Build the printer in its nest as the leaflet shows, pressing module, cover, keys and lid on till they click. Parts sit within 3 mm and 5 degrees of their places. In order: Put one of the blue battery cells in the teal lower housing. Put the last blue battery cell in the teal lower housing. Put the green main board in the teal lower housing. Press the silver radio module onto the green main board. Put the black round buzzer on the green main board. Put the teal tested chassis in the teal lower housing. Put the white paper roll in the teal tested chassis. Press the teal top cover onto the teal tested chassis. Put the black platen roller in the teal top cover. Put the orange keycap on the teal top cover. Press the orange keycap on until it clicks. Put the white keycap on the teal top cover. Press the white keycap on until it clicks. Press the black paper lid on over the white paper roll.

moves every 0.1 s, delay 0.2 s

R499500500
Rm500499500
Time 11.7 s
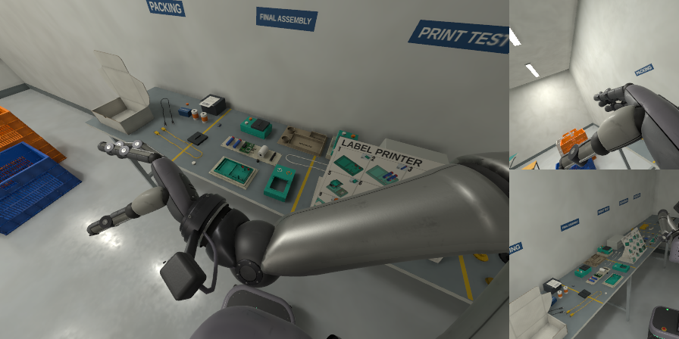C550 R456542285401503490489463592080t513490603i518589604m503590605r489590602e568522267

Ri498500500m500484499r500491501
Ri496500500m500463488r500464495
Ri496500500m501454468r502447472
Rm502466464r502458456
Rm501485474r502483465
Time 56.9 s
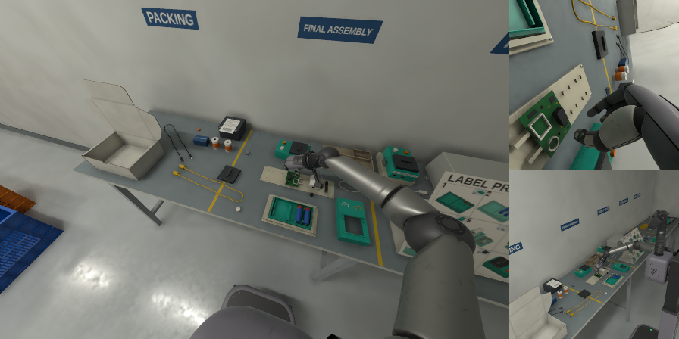C550 R541638370512591540404500529013t513521605i513557606m506536562r492534555e586581281

R499507499
R499516499
R499521499
R499520500
R499517500
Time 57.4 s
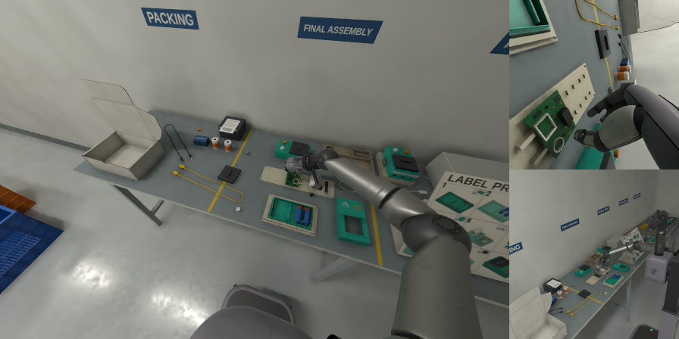C550 R541642370512591540404500529013t513521605i513557606m506536562r492534555e585583281

R499513499
R499507499
hold
hold
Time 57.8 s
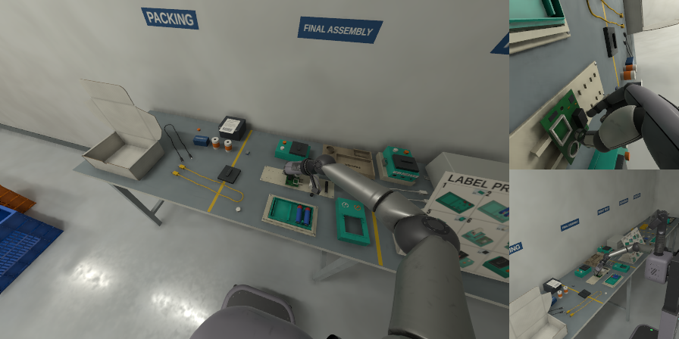C550 R541648370512591540404500529013t513521605i513557606m506536562r492534555e584586282

hold
Rt500506500i501493500
hold
Rt500506500i501492500
Rt500505500i501492500
Rt500501500i500496499
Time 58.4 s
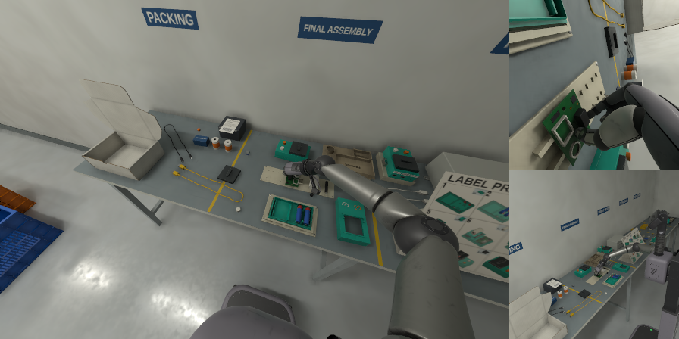C550 R541648370512591540404500529005t513526605i513552606m506536562r492534555e584586282

Rt500509497i501490496m500500499r500500499
Rt502517494i503483492m500500497r500500497
Rt502523490i504479489
R499494499m500500497r500500498
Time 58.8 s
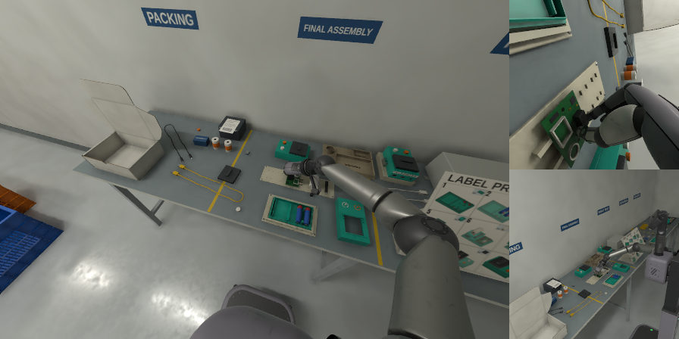C550 R541647370512591540404500529003t513526605i513548606m506536561r492534555e584586282

R499482499t503523491i503478490m500500497r500500498e504494498
R500473491t504522492r500500498
R501471475m500500497r500500498
R502477457
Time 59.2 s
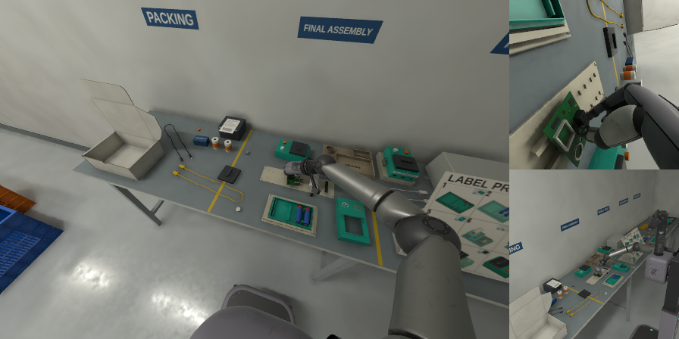C550 R541644370512591540404500529002t512528604i513548606m506536557r492534551e586583281

R504486442500501500500m500500497r500500498e536479462
R504493435e536484455
R504496432500501500500e532488453
R504497435500501500500m500501499r500501499e527492453
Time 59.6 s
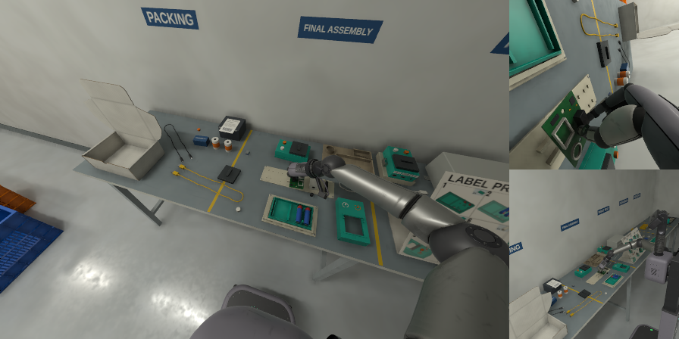C550 R543637355513590541404500530002t512528604i513548606m506537554r492534549e597576269

R503498440e522496455
R502502452499501500500
R501507470
R500510485r500501499
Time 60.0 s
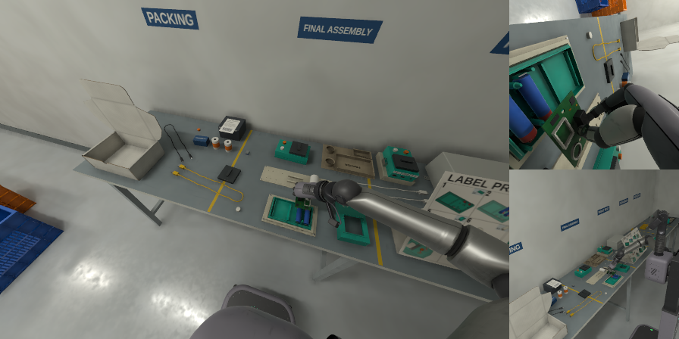C550 R544636332513590541405500531002t512528604i513548606m506537553r492535548e606574253

hold
hold
hold
hold
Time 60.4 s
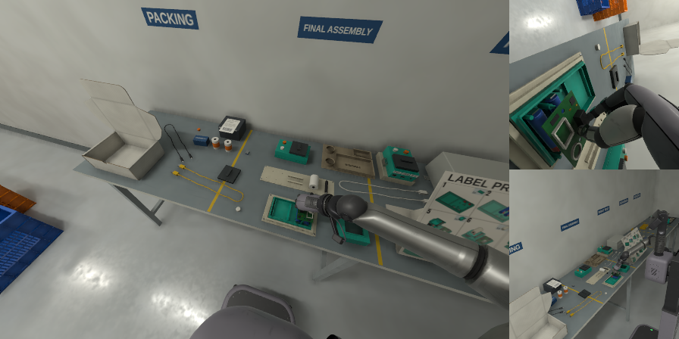C550 R544639327513591540405500531002t512528604i513548606m506537553r492536547e606574250

R499500500500501501500
R498501500500502503500
R498501500500503504500
R498501500499503504500
hold
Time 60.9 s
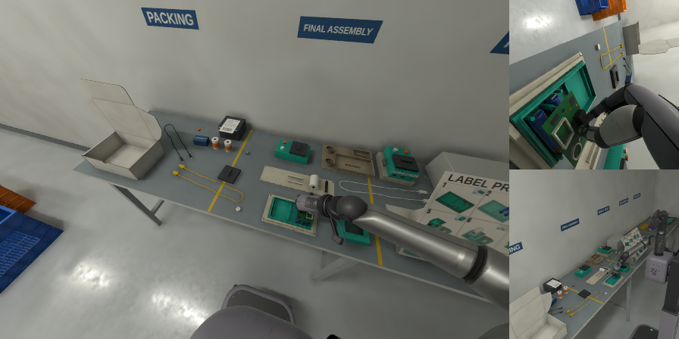C550 R544639327512591540405499532002t512528604i513548606m506537553r492536547e607575250

hold
R499500500500501500500
R499502500
R499506500
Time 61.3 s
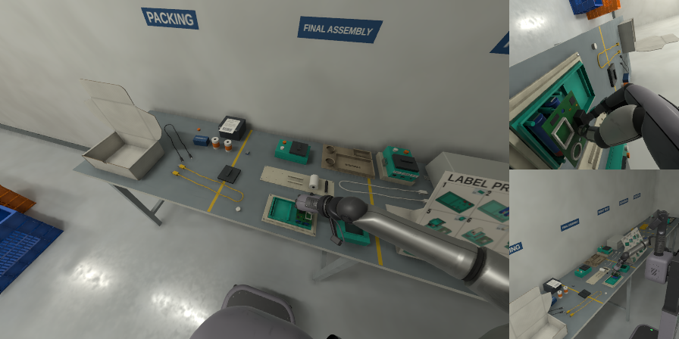C550 R544639327510592539406496535002t512528604i513548606m506537553r492536547e607575250

R499509500
R499511500
R499510500
R499506500
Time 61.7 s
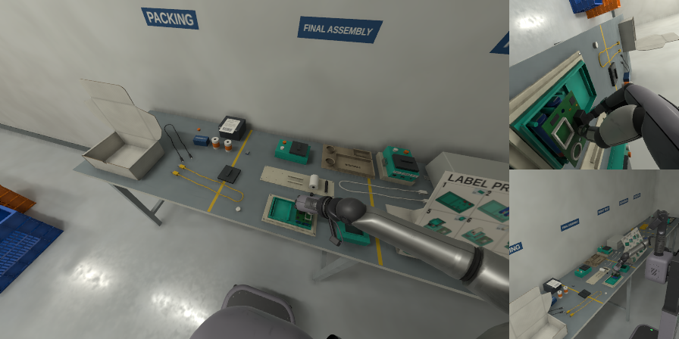C550 R544642327511592539407496535002t512528604i513548606m506537553r492536547e606576250

R499502500
hold
hold
Rt502511497i502488496
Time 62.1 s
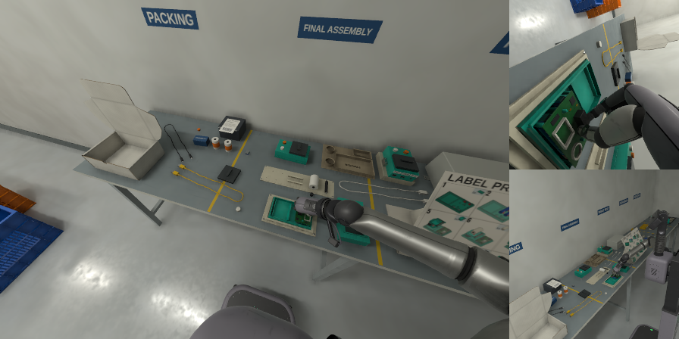C550 R544644327510591539407496535004t512527605i513549606m506537553r492536547e606577251

Rt501500500i500499500
Rt500499500i500501500
Rt500498500i500502500
Rt500497500i499503500
Rt501493500i500508499m500500502r500499502
Ri499506499m500498503r500499504
Rt502494500i500504499m500499506r500498505
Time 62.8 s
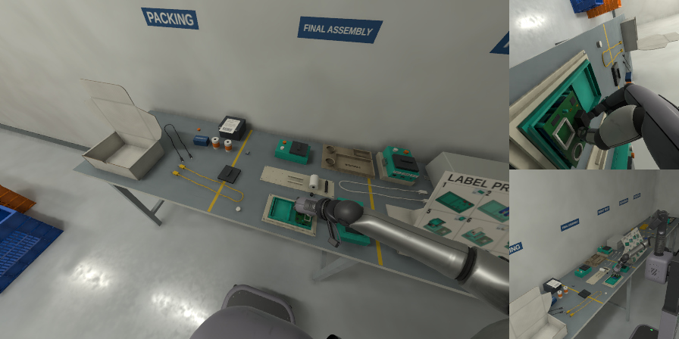C550 R544644327511592539407496535008t511524604i513553606m506537553r492536547e606577251

Rt502494500i500501500m500500504r500499505
Rm500500502r500499504
R499493500m499500502r500500503
R499479500t503497501
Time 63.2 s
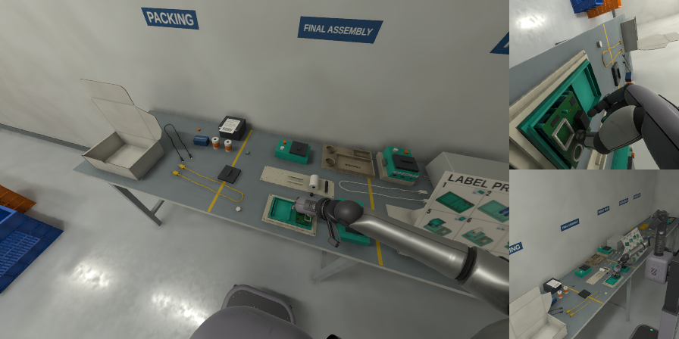C550 R544644327511592539407496535014t512520604i513557605m506536558r492534554e606577251

R499463500t501500501m500500502
R499450500t500504500m500500502e504485489
R499450500t499505500e502485491
R499459499m500500502
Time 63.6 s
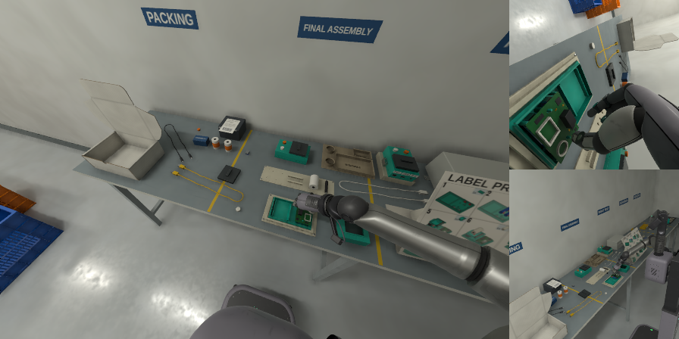C550 R544633327511592539407496536015t514518605i513557605m505536561r492534555e607573249

R499474500m500501501
R499487500
hold
R499499500
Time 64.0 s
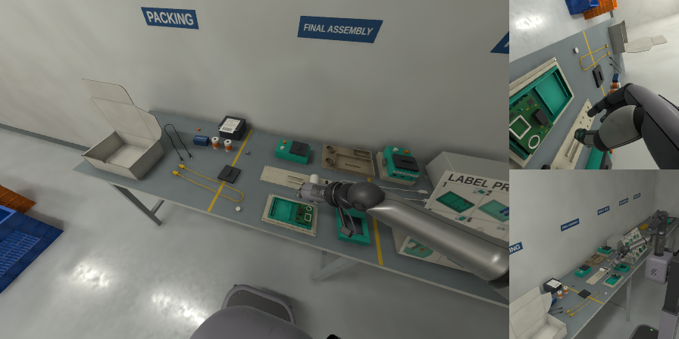C550 R544622327511592539407496535012t513522605i513557605m505537562r492534555e607569247

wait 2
B501503500
B505513500
B511527499
B517540499
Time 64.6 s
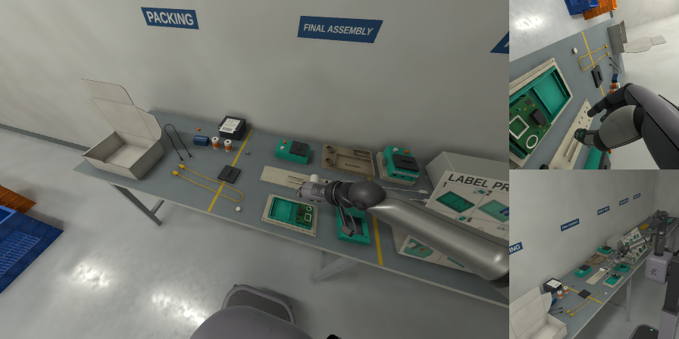C550 R544622327510592539407495535012t513522605i513557605m505537562r492534555e606569248

B520549499
R498500502500500500500 B522554499
B522555499
B521551499
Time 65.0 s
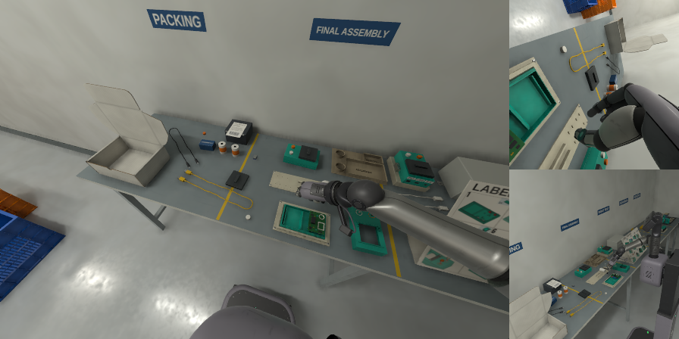C550 R544622327511592539407496535012t513522605i513557605m505537562r492534555e605569249

B518543499
B513532499
B507518499
hold
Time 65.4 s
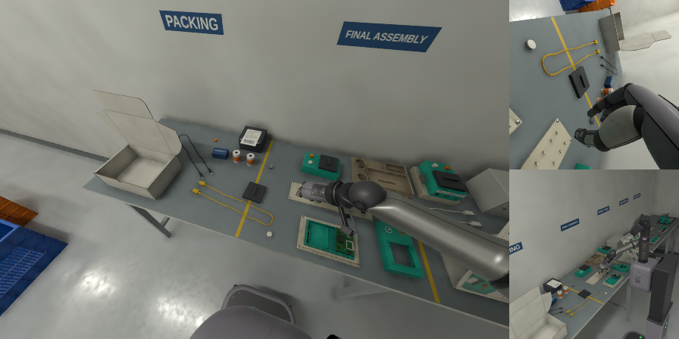C550 R544622326511592539407496535012t513522605i513557605m505537562r492534555e607569247

hold
hold
hold
hold
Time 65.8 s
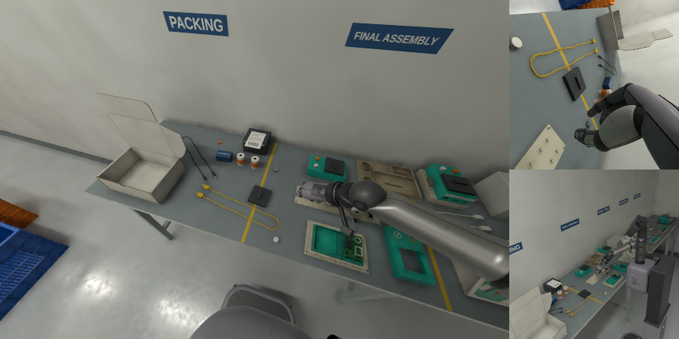C550 R544622327510591539407495535012t513522605i513557605m505537562r492534555e607569247

hold
hold
hold
R495503511t500497500i500502500
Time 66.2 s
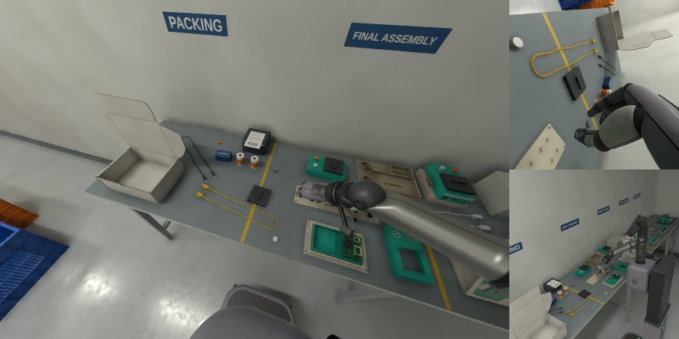C550 R544622327510591539407495535012t513522605i513557605m505537562r492534555e608569247

R490506525500500499500
R485512543i500502500
R481515556500500498500
R478518564e469509557
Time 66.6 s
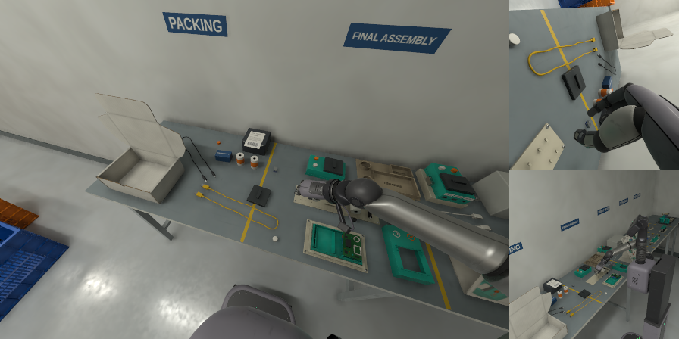C550 R542623332511591539407496535015t513520605i513559605m505537562r492534555e605569255

R476518568501500498500e461515559
R476519570501500498500
R476519570
R477519568501500498500
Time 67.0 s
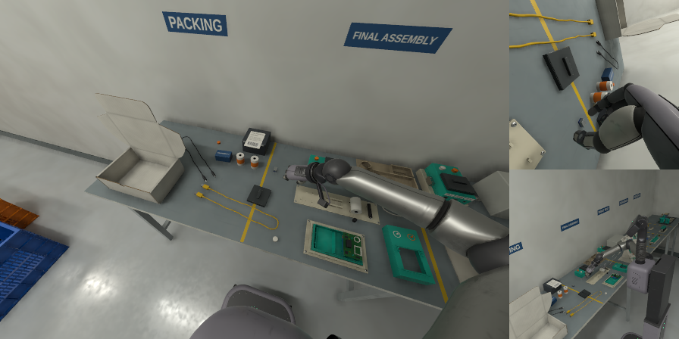C550 R535630354513591539406498535016t513519605i513560605m505537562r492534555e592573275

R478517562
R484517544
R490517526
R496512511
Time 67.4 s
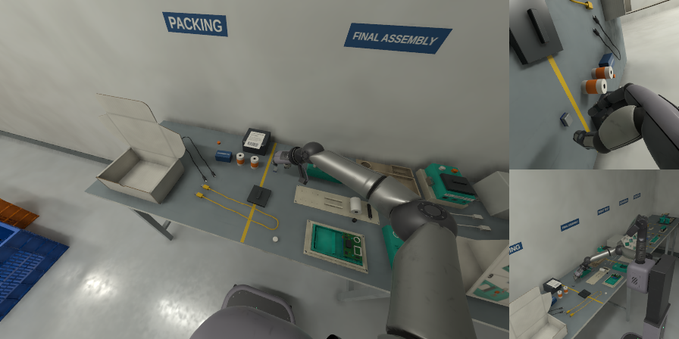C550 R528637378514591539406500535016t513519605i513560605m505537562r492534555e572581290

hold
R499501500
hold
hold
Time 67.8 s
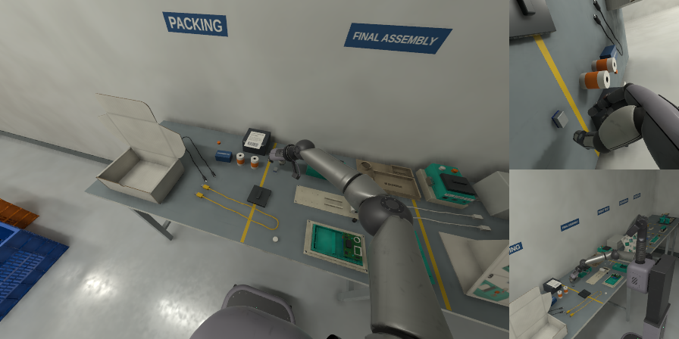C550 R527641382514591539406500535016t513519605i513560605m505537562r492534555e568584292

hold
hold
R500498499
hold
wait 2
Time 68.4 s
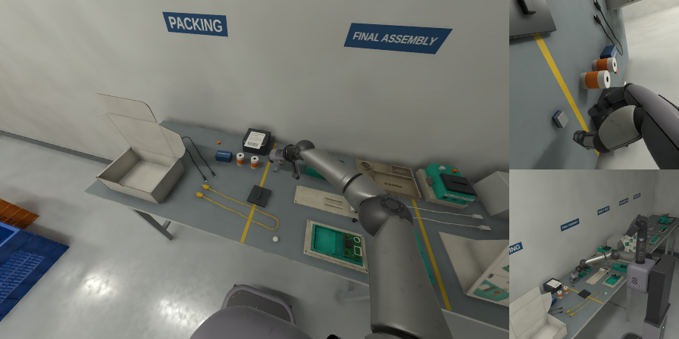C550 R527641382514591539406500535016t513519605i513560605m505537562r492534555e569583292

R499508500
R499516500
R499522500500499499500
R499521499
R499517499e495514498
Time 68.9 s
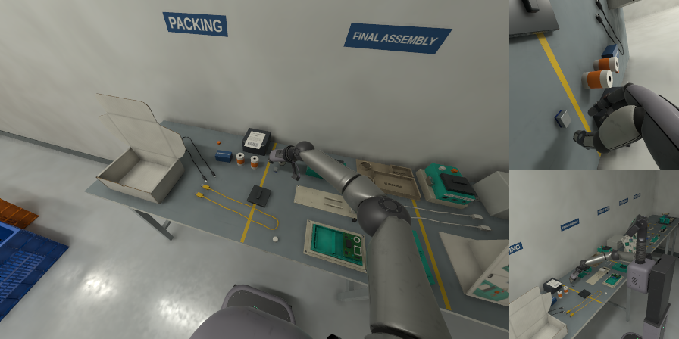C550 R527643383514591539406500535016t513519605i513560605m505537562r492534555e568585292

R499513499
hold
hold
hold
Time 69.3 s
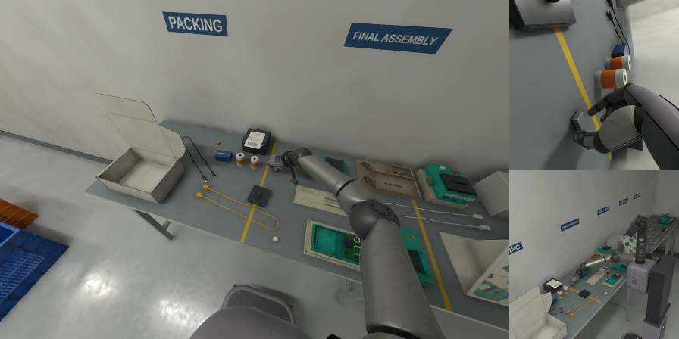C550 R527650383515591539406500534016t513519605i513560605m505537562r492534555e566589292

hold
Rt500506500i500494500
hold
Rt500506500i500494500
Rt500505500i500494500
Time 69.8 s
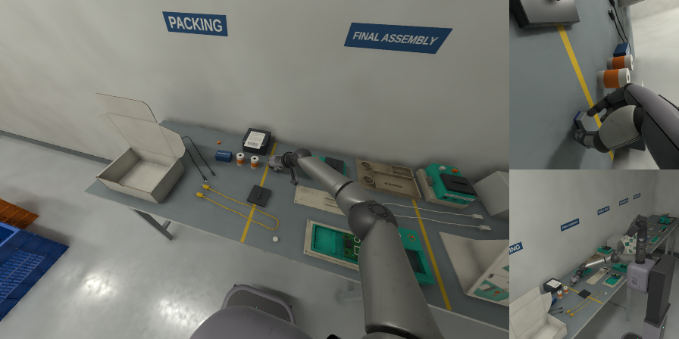C550 R527650383515591539406500534012t513522605i513557606m505537562r492534555e565590292

Rt500505500i501494500
Rt500505500
Rt501510497i502489496m500500499r500500499
Rt502520492i503480491m500500497r500500498
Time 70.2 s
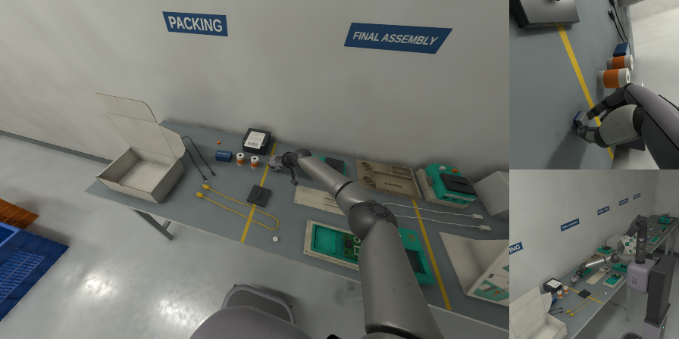C550 R527650383515591539406500534005t513527605i513551606m505537562r492534555e565590292

Rt503527486i505473485r500500497
Rt503527487i505474487m500500497
R499492499t503528487i505474487m500500497r500500498
R500479499r500500498
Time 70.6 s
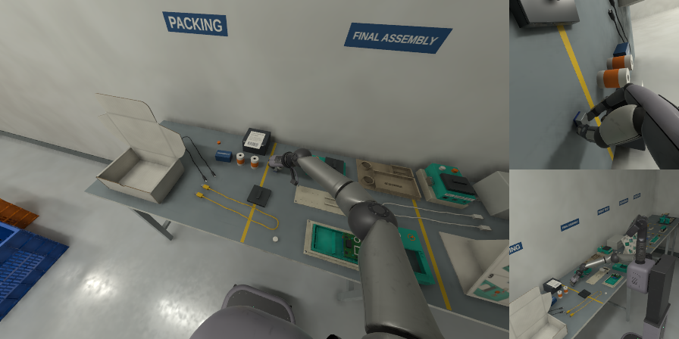C550 R527650383515591539406500534002t513528604i513549605m505537559r492534552e565590292

R507471489i505473486m500500497r500500498
R518472471
R529480452m500500498r500500498
R536487440500499500500m500500498e563480458
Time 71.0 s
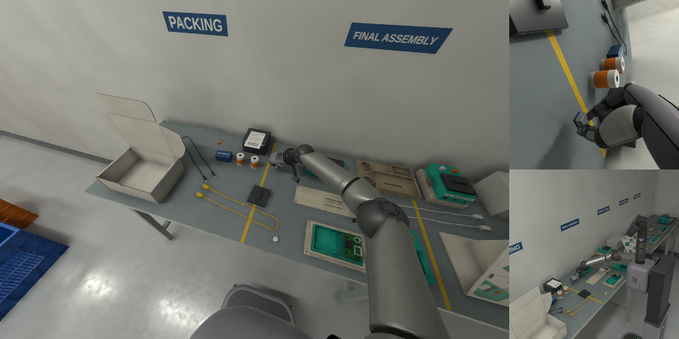C550 R529643379515591540406501534002t512528604i514549605m505537556r492534550e573584289

R539493435e560486449
R540496435m500501498r500501498
R540497435
R540497435500499500500
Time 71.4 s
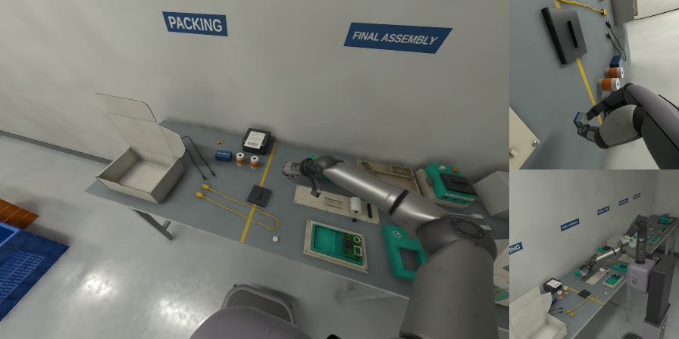C550 R543639358515590540406501534002t512528604i514549605m505538554r492534548e594577273

R540497434
R539497434t506528487r500501500
R539497435499499500500
R539497435
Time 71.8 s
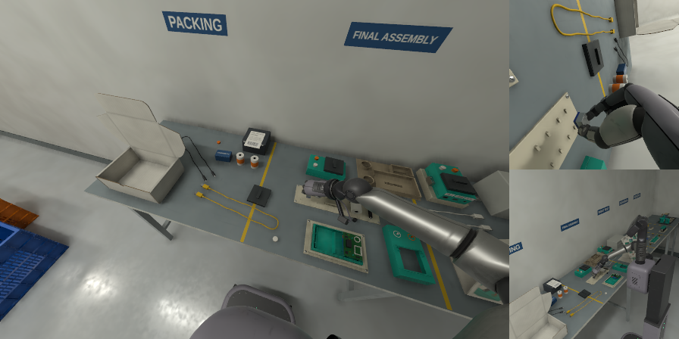C550 R557638335515590541406500533003t512528604i514549605m505538553r492535547e607574249

R540497435499498500500
R541497435
R540497437
R538498439e484501428
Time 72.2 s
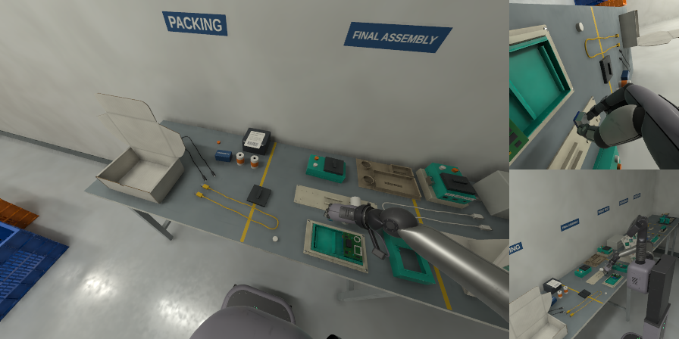C550 R571637312514590541405500532003t513528604i514550605m505538553r492536547e609575222

R530501450e483498444
R521507466
R511510483
R505508494
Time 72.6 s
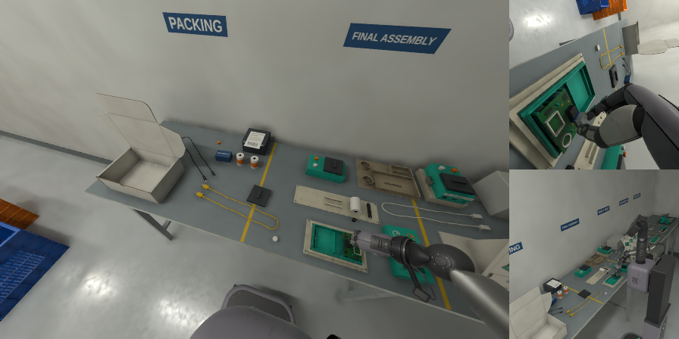C550 R582638293513590541405500531003t513528604i514550605m505538553r492536547e604576201

hold
hold
hold
hold
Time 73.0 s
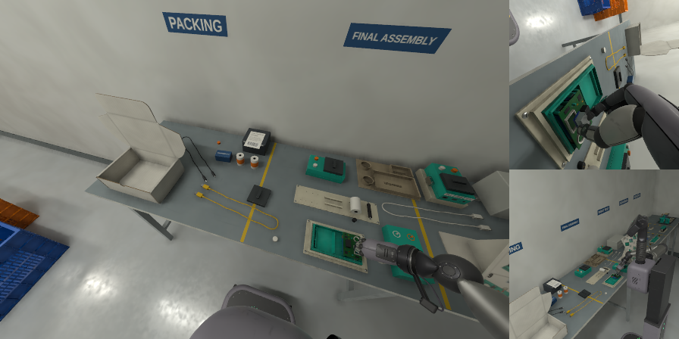C550 R583640291514591540405500531003t513528604i514550605m505538553r492536547e603576199

hold
hold
R499500501
hold
R499500501
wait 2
R500500501500500501500
R500500502501501503500
R501500502501501504500
R501501501501502504500
